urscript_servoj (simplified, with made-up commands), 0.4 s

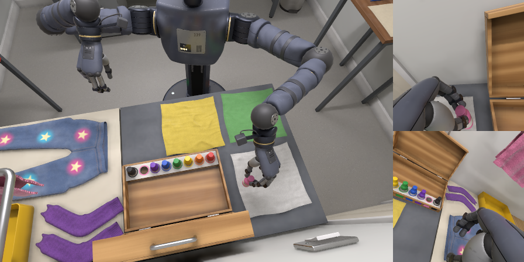R joints 119 60 -73 118 91 -101 57, 440 -240 273, 0 0 -100, 100 0 0, 38, tips 15 20 125, 24 73 125, 6 73 125, -10 40 66, -22 39 59. L joints 110 46 -100 87 68 -72 94, 681 272 156, 25 -28 -93, -75 -67 0, 13, tips 16 -31 125, 23 -59 126, 7 -60 125, -10 -43 56, -22 -42 51. Torso joints 518. Base. Camera 852 120 863, -41 -6 -91, -12 99 -1
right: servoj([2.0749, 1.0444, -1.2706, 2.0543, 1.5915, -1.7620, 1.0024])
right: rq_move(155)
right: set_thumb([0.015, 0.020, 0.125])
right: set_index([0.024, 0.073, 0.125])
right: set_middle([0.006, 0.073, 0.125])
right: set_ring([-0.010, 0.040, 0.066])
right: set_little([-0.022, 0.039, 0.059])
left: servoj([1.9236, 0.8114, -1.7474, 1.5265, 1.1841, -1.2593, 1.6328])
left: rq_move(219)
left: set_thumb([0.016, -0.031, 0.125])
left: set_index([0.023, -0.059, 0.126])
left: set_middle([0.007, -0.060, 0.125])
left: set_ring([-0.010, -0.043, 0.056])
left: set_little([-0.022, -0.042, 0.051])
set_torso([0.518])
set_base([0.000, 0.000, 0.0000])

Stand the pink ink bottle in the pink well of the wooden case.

right: set_ring([-0.010, 0.041, 0.066])
left: servoj([1.9026, 0.7423, -1.7027, 1.5550, 1.2002, -1.2422, 1.6047])
left: rq_move(255)
left: set_thumb([0.016, -0.046, 0.120])
left: set_index([0.022, -0.052, 0.123])
left: set_middle([0.006, -0.051, 0.121])
left: set_ring([-0.011, -0.043, 0.056])
set_base([0.000, 0.000, -0.0004])
